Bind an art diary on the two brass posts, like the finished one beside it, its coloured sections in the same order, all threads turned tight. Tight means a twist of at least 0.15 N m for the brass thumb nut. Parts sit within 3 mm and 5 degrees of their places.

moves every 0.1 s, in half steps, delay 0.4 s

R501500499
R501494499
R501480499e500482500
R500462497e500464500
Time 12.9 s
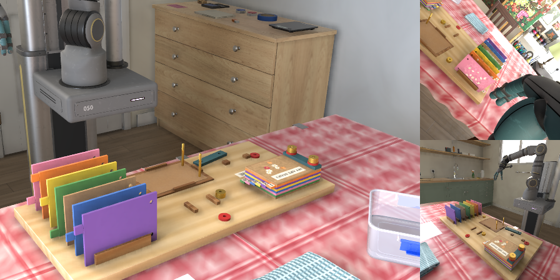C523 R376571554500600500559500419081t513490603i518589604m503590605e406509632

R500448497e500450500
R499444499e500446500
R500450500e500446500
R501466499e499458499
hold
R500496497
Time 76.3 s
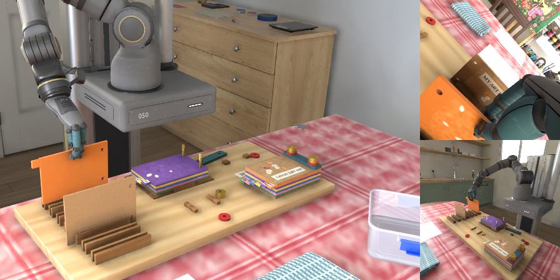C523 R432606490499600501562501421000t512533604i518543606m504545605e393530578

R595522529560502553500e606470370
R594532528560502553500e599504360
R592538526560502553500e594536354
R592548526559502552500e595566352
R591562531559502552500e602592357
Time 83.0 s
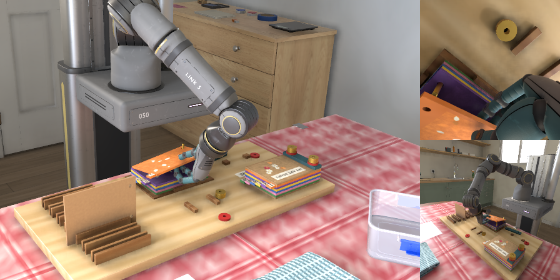C523 R484626517437531571499591460016t512524605i517551606m500554605e456540523

R495492491461488449500m500498500e431438552
R491456481465492450500
R484422465471494454500m500499500
R466400442473496462500
R446394427476498471500e416464583
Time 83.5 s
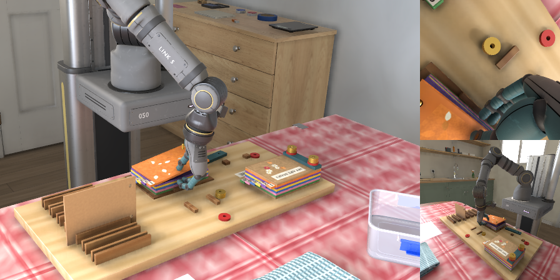C523 R484631514451570552535571439018t513523605i517553605m503555605e442528529

R430398415477500478500i500499500e416484574
R420404408475500479500e417502566
R413420400475500479500e420520552
R411436394473500476500e422538536
R408462389470500476500e423556520
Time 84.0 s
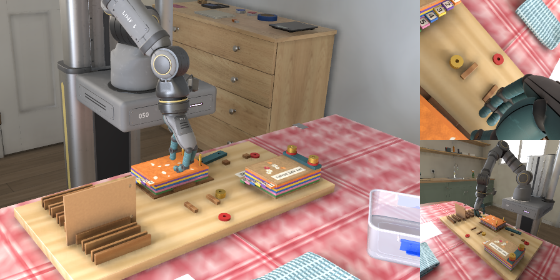C523 R480617505474591532556541428017t513525605i518554606m503554605e426516545

R408488389470500476500e428572507
R416518403475502482500e439578493
R428544422482502487500e454578485
R446560447488500492500
R463566466
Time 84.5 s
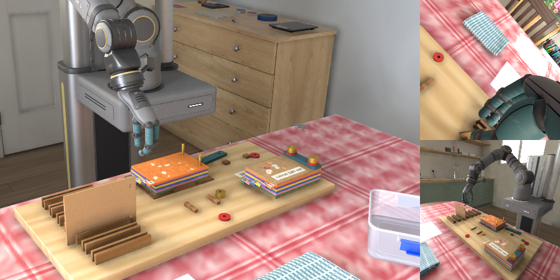C523 R463601484490599513561517423016t513525605i518553606m503554605e409520555

R479562484
R493554493
R499536499
hold
hold
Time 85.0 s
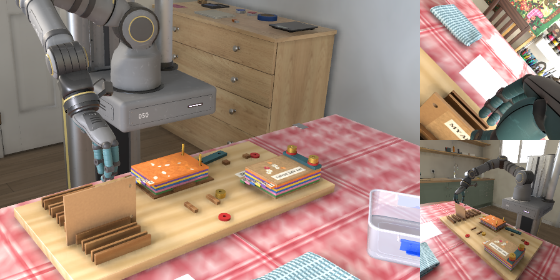C523 R449609468500600501562500421016t513525605i518553606m503554605e399535553

hold
hold
hold
hold
R503500500
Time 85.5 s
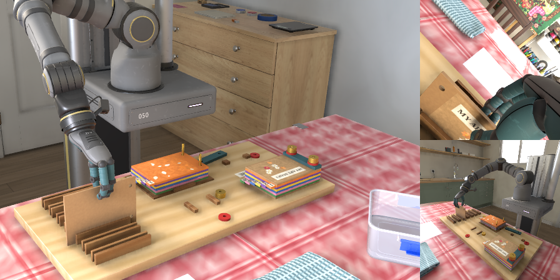C523 R448617467500600500562500422016t513525605i518553606m503554605e399539551

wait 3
Rt500503500i500496500m500497500
Rt500505500i500494500m500495500
Rt500505500i500494500m500495500
Rt500505500i500493500m500495500
Rt500505500i500493500m500495500
Rt500505500m500495500
R501496499t500501500i499497499m500495500
R503474500t500508497i499493498m500498499
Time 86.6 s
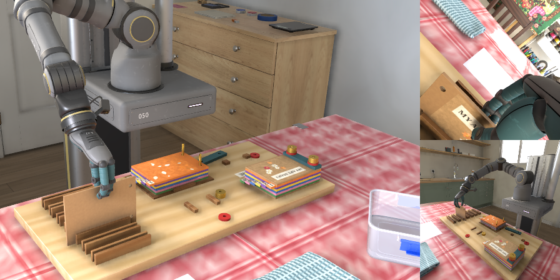C523 R448617467500600500562500422008t513529605i518548606m503550605e399538551

R504446502t502522490i498486494m501495496
R517408512506500503500t504534481i498480489m501492494
R533384524511502509500t505534480i497477487m501491494e525436521
R556380540526500519500t505533481m500490494
R570396552540500531500m500488494
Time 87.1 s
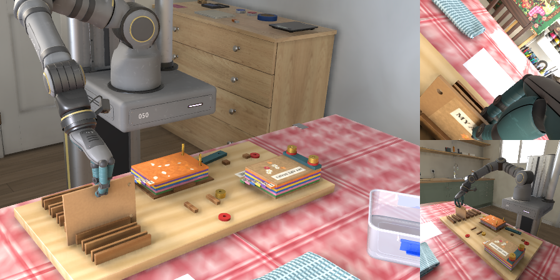C523 R448616467500600500562500422001t513530605i518543606m503544606e399538551

R572436567551500540500
R565478576558502548500
R558510583560502551500
R550528584560504553500e588500433
R548536584560502553500e584520428
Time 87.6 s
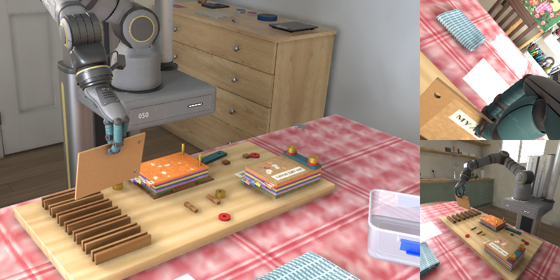C523 R456594473491599512561515422000t512534604i518543606m503545605e406525553

R546542585560502553500e582536424
R546554583560502553500e587554420
R546570580560502553500e591574419
R545586573557502550500t507532482m499488493e594594425
R541594565553502546500e592606434
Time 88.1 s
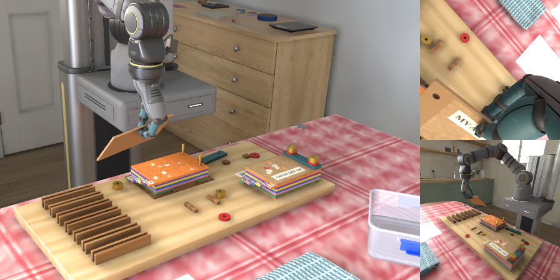C523 R467594491459576551545565439000t512534604i518543606m505545605e425520541

R535584552542502537500e578598452
R524564538531500528500
R515538522518500516500
R507518510
hold
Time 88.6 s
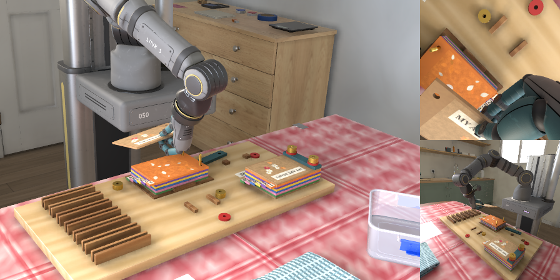C523 R475608508440529575514595473000t512534604i518543606m505545605e444536525

hold
hold
R511508509493500507500
R522518518485502514500
R530524524478502518500
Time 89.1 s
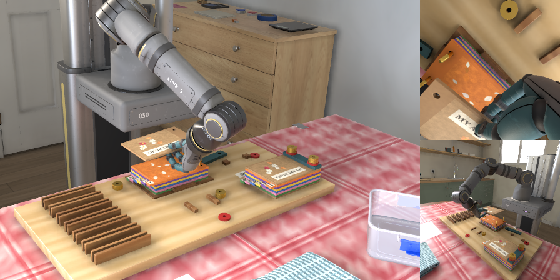C523 R479616514438510578501599487000t512534604i518543606m505545605e452546521

R529524522478502518500t508532481
R521516516484500512500
hold
hold
hold
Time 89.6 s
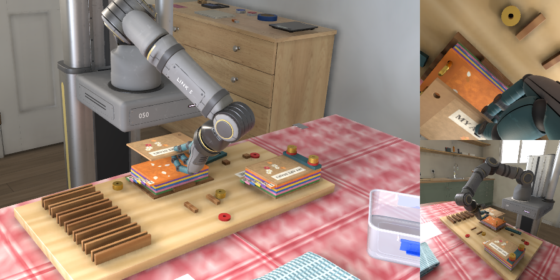C523 R482619516438512577494598479000t512534604i518543606m505545605e455546521

hold
R499500499
R499502499
R497508500
R497514500
R500516500499498501500
R500516500496498501500
R501508501490498504500
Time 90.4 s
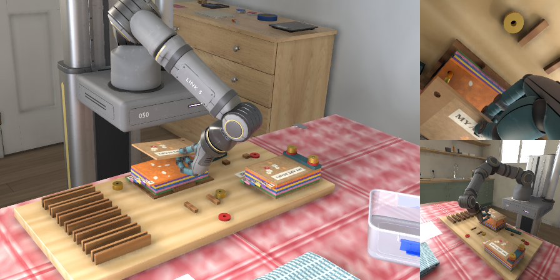C523 R484621518437514577490596474000t513534604i518543606m505545605e458546522

R501502501486500505500
R501498501487500504500
hold
hold
hold
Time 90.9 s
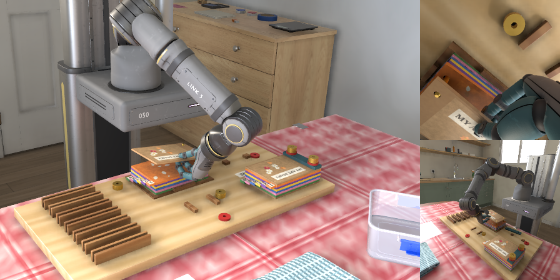C523 R484624518436515576489595472000t513534604i518543606m505545605e459547521

R500500500499498499500t506525488i498482492m499490495
R500498500497498497500t502509497i499494498m500497499
Rt500499500i500501500m501500500
R500498500496498496500t500499500i500502500m501501500
R500502497491498490500t500499500i501505501m501502500e480488502
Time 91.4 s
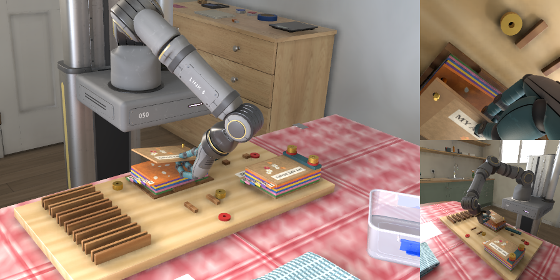C523 R484623518436518575488593467000t513534604i518543606m505545605e459545522

R500504494484496480500t501499499i500504500m500503499
R500510489477492467500t501496499i500508499m500506499
R499514487471490456500t501493500i500509498m499507500
R501520486467488449500t500494500i500509498m499506500
R499524487464488446500t500497501i500506500m499502501e425450525
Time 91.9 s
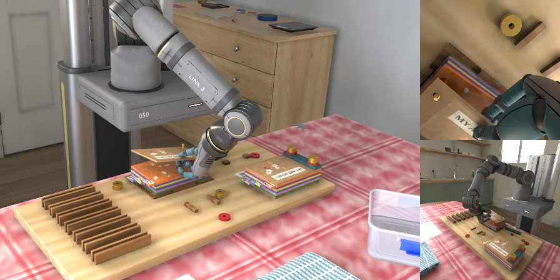C523 R484624518436522573491593464003t512530605i518544606m505547605e458543522

R498518489463488445500i500502501e424450532
R496508490463488445500t500501500e423448541
R498486491464490446500e424440554
R505462490465490448500e428438564
R524428491467490452500e442434573
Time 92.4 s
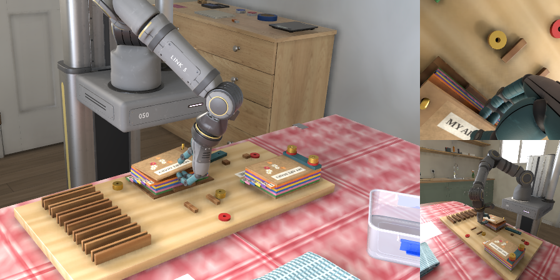C523 R484628515443555561521581446016t513524604i518551604m504554605e446534526

R551404496469490455500e460434575
R586410511468486459500e499436564
R614438523465484462500e542442548
R623476530462482464500e578450531
R620502533466482466500e583474508
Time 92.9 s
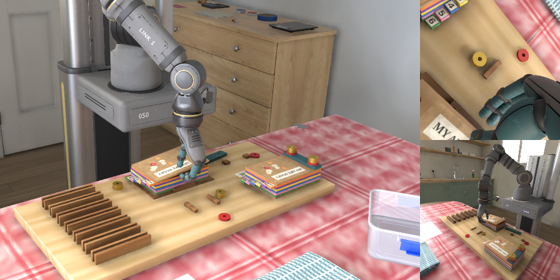C523 R486625512466586538552551431016t513525604i518554605m504554606e431521537

R601514532473482471500
R580516527480486475500
R552512515485492484500
R530506505
hold
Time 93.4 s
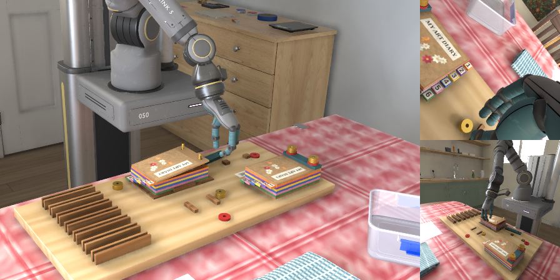C523 R508614515489599511569515429016t513525604i518554605m504554606e439510546

hold
hold
hold
hold
hold
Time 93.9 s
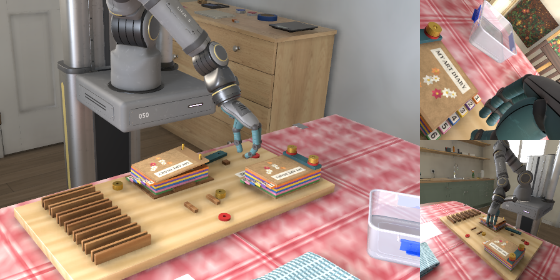C523 R519617518500600500574500433016t513525604i518554605m504554606e442515539

R499500499
hold
hold
R499498499
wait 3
B498500500
B489500500
B475500500
B460500500
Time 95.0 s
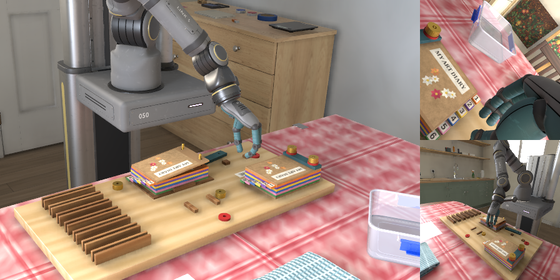C523 R519616518500600500574500433016t513525604i518554605m504554606e442515540

B449500500
R497498503 B442500500
B441500500
B446500500
B455500500
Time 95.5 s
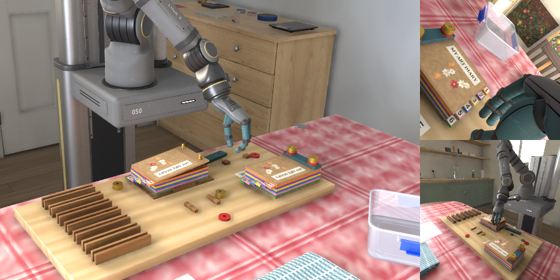C523 R512617528500600500574501433016t513525604i518554605m504554606e436515547

B468500500
B484500500
hold
hold
hold
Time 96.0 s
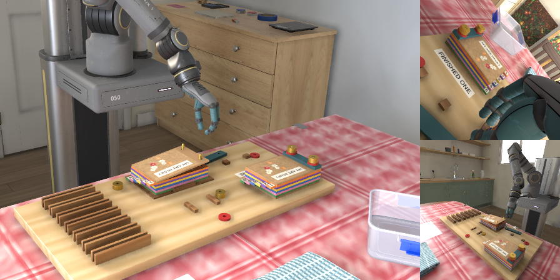C523 R496616551500600500574500433016t513525604i518554605m504554606e419515570

hold
hold
hold
R487494482500504500500
R473490465500510500500
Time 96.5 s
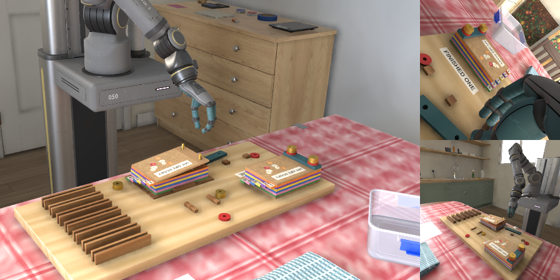C523 R495616552500600500574500433016t513525604i518554605m504554606e417515573

R454482439500518500500
R444482421500522500500
R444498421500522500500
R452520433500520500500
R468540459
R482548478
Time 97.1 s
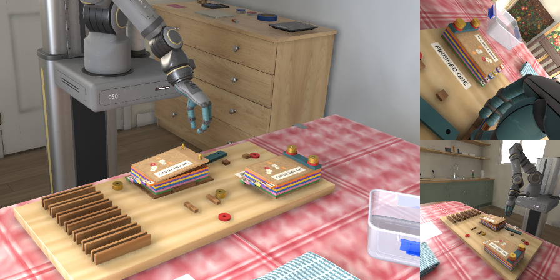C523 R491615547500600500571500430016t513525604i518554605m504554606e415514575

R493548493
R500542497
R501528499
R500514500
R500504500
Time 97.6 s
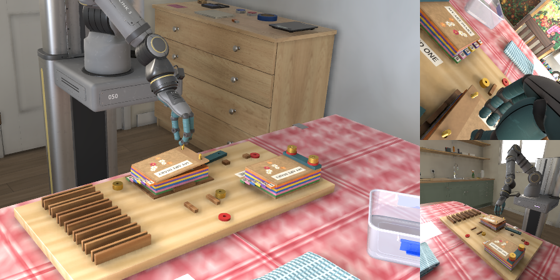C523 R482619535500600500562500422016t513525604i518554605m504554606e411518573

hold
hold
hold
R500504500
R500510500
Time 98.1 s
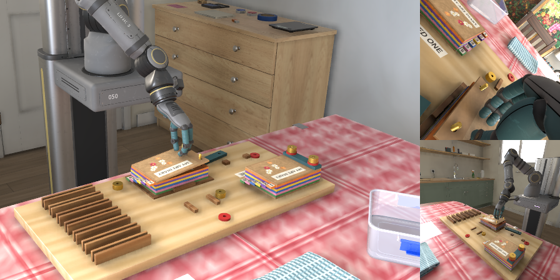C523 R482625535500600500562500421016t513525604i518554605m504554606e409523568

R500514500
R500514500
R500500500
hold
hold
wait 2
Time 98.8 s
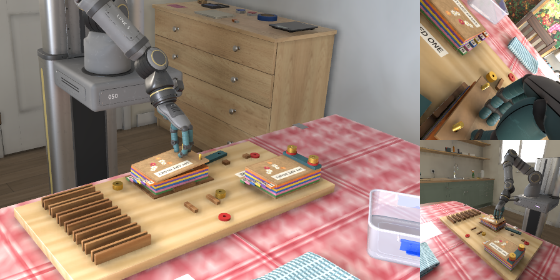C523 R482626535500600500562500422016t513525604i518553605m504554606e409525567

hold
R499482487t500499500i500501500m500501500
R501460475t500493500i500507500m500507500
R506432465500498500500
R515420469499496499500
R531440515499488499500
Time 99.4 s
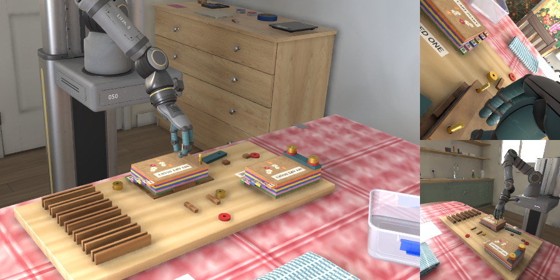C523 R482626535500600500562500421016t513525604i518553605m504554606e409524568

R544476565500482497500
R551506603500480500500
R549518607500480500500
R542516589500484500500
R531512566501488499500
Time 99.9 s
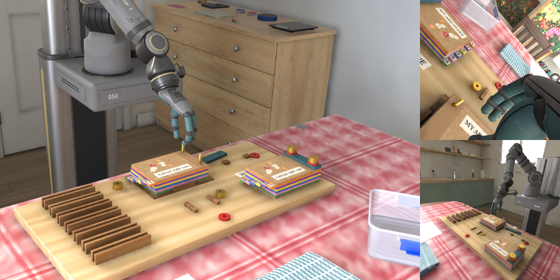C523 R484614531500600500564500423029t513519604i518560605m504560606e414514576

R517506539
hold
R501502504500498500500
hold
hold
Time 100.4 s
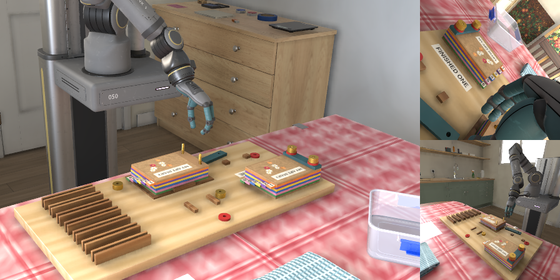C523 R494616550500600499573500432030t513518604i518560605m504561606e416515574

hold
R513516499t500497500i500503500m500503500
R526536498501502501500
R528562498t500497500
R523578498
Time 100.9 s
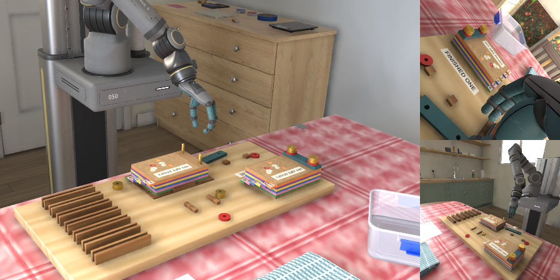C523 R495616552500600500574500433030t513518604i518560605m504561606e416516573

R513580499
R506574500
R501560501
R499546501
R499528501
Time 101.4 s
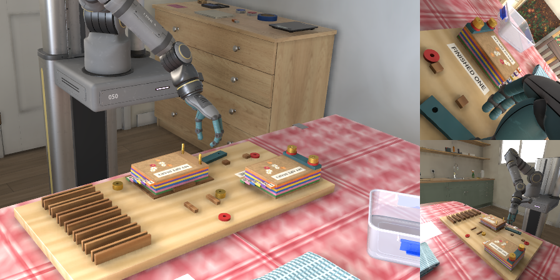C523 R499627552500600501574501433036t513515604i518563606m504564606e419525565

hold
hold
hold
Rt500503500i500497500m500497500
Rt500505500i500495500m500495500
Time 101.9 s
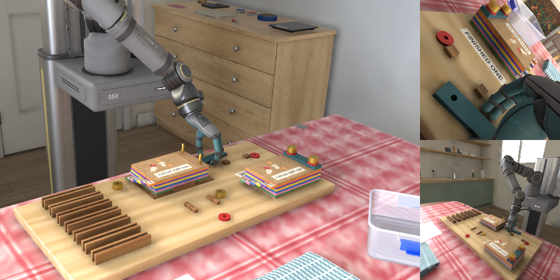C523 R499638553500600500574500433036t513515604i518563606m504563606e421537558

Rt500505500i500494500
Rt500505500i500494500m500494500
Rt500504500i500493500m500494500
Rt500504500i500492499m500495500
Rt500504500i500491499m500494500
R499502501t500499500i500491499m500500499
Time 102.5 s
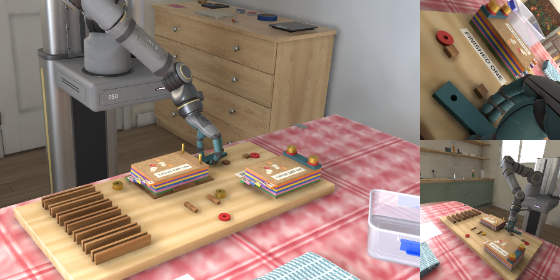C523 R499638552500600500574500433028t513520604i518561606m504559605e421537558

Rt500500499i500498499m500498499
Rt501509498i499495498m500496498
Rt502518495i499491497m500494498
Rt502522494i499487496m500493498
R500496500
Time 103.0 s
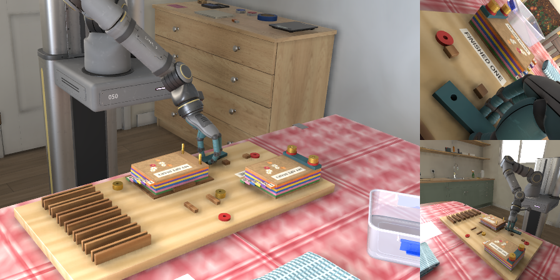C523 R499637552500600500574500433022t513521605i518555606m503555606e421537558

R499478499t501519494i500486496m500492498
R500456497500496500500m501492497
R498440491500482500500e492432535
R496438484500462500500e491422546
R494452476500434500500e502422550
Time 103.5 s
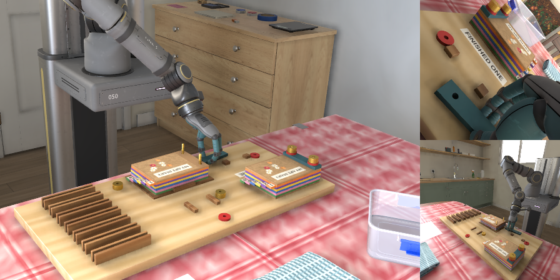C523 R499637553500600500574500433019t513524604i517555605m503555606e421537558

R491464467500412500500
R490472460500396500500
R489472456501388499500
R489472459501388499500e574492513
R486474461503392500500e571514497
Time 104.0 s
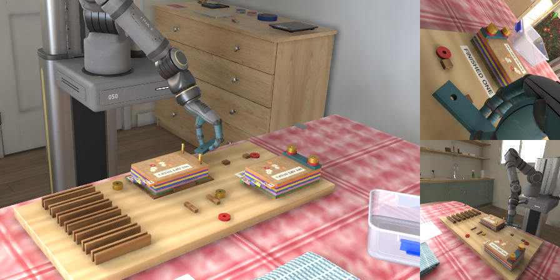C523 R499627550499600500588501453019t513523604i519554606m504555606e420525565

R487480468501406501500e565522491
R488484473501422501500e560526491
R491488481501442501500e548524493
R493490487501460501500e538518497
R496494493500476500500e524512500
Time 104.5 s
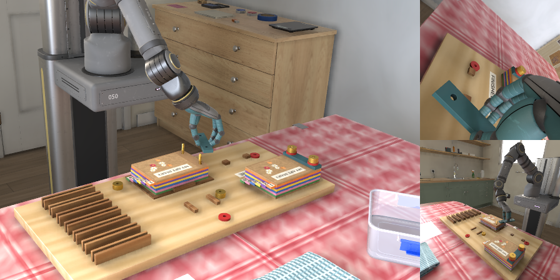C523 R497622541500600500596500529019t513523604i519554606m504555606e433518570

hold
hold
hold
Rt502520493
hold
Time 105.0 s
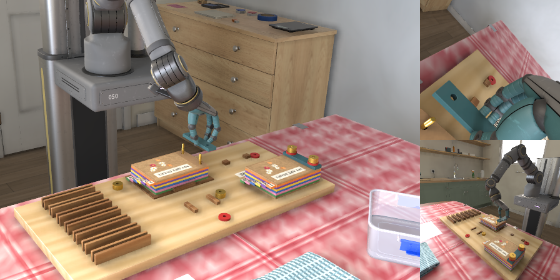C523 R495620537500600500579500561019t513523604i519554606m504555606e443523569

R496500496501500499500
R486502488502500496500
R477502481500500492500
R473504479499500490500
R477504481500500492500
hold
R495504494
R499510499
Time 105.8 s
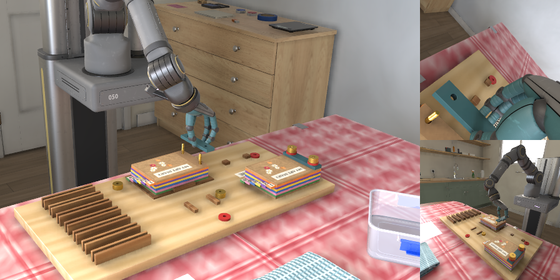C523 R493620536502600500579498562019t513523604i519554606m504555606e442523568

R500516500501500501500
R500520500504500504500
R501516499504500504500
hold
R499504499t503520493
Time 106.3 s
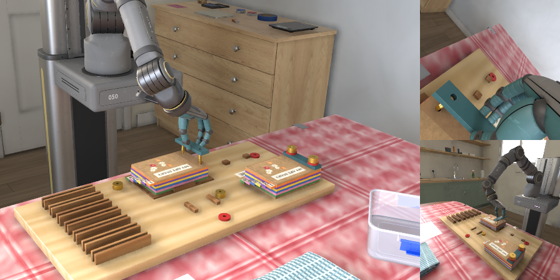C523 R491621533505600500578495562019t513523604i519554606m504555606e440525567

hold
hold
R500506500
R500512500
R500518500
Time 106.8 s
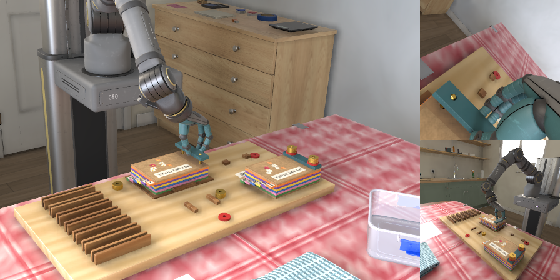C523 R491624533503600502578496562019t513523604i519554606m504555606e442527565

R500520500
hold
hold
hold
R500502500500498500500t501515496i499490497m500494498
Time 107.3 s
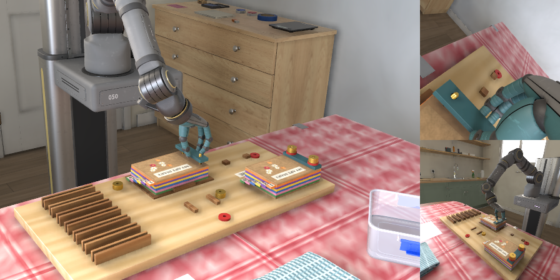C523 R491626533503600502578496562019t514523604i519554606m504554605e442528565

R499502499500496500500t500505499i499497499m500498499
R499502499500494500500t500499500i500501500m500501500
R500498500500494500500t500499500i500501500m500501500e513502502
R500480500t500499500i500502500m500502500
R500462500t500498500i500502500m500502500
R500450500t500495500i500506500m500506500
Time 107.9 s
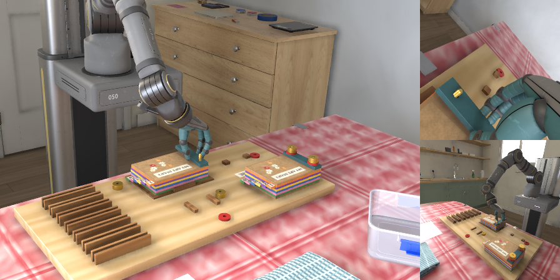C523 R491627533503600502578496562019t514523604i519555606m504555606e442529564

R500452500t500494500i500506500m500506500
R500466500t499496500
hold
Ri499500500m499500500
hold
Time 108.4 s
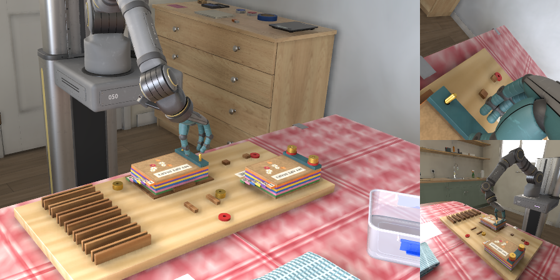C523 R491623533503600502576496564026t514520605i519559606m504558606e443527566

hold
Rt500499500i500501500m500499499
Rt500494501i499508501m500491494
Rt500485501i498517501m501478481
Rt500478499i496522498m501477468
Rt500479498i496519497m501484466
Ri498511497m500494476
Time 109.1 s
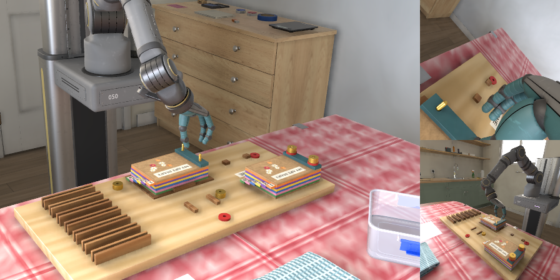C523 R491619533503600502576496564035t513515605i518563606m503562605e443525568

Ri498505499m501499489
Rm501500495
hold
hold
R510498507500510500500t500508500i500495501
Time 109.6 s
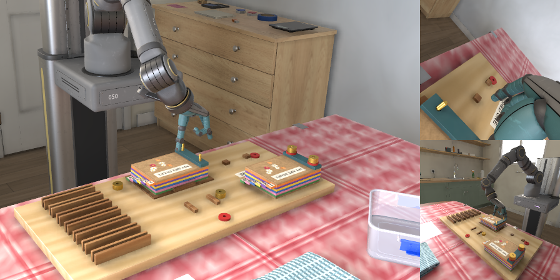C523 R491619533503600502576496564059t513491604i514588604m505537566e443525568

R521498516500522500500t500512497i500490497
R540498529501540501500t500515490i500488491
R554500538501556501500t500513487i500491489
R565500546501568501500t500511489i500492488
R570500552500574503500t501509494i501491493
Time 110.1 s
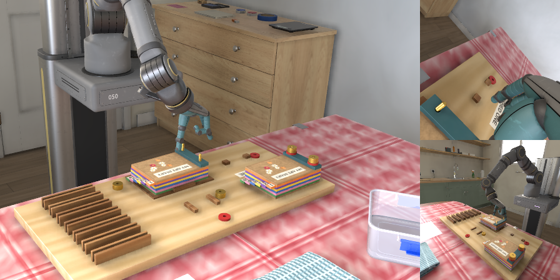C523 R491619534503600502578496562054t513494604i513584605m506537563e443524568

R571498554500578503500t500502499i500497499m500500499
R570500552500578503500t500501500i500501499e506468538
R560500545500568503500t500502500i500497500
R550500536500556503500t500505499i501493497
R543498531499548501500t500502499i500501499m500500501
